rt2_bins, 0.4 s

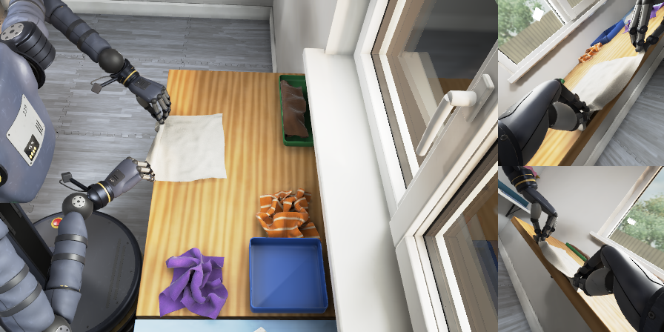R 340 77 792, 48 50 -72, 50 51 70, 0, tips 16 41 125, 19 52 126, 4 46 125, -12 46 122, -28 48 110. L 360 281 791, 36 -21 -91, -78 46 -42, 0, tips 16 -39 125, 23 -51 126, 4 -48 126, -13 -47 122, -27 -49 109. Base. Camera 577 -668 1846, 4 59 -80, 100 0 5

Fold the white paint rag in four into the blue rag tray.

0 129 128 126 129 126 128 255 128 128 128 128 128 128 128 128 128 128 128 128 128 128 128 130 129 124 129 128 144 255 128 128 128 128 128 128 128 128 128 128 128 128 128 128 128 128 128 128
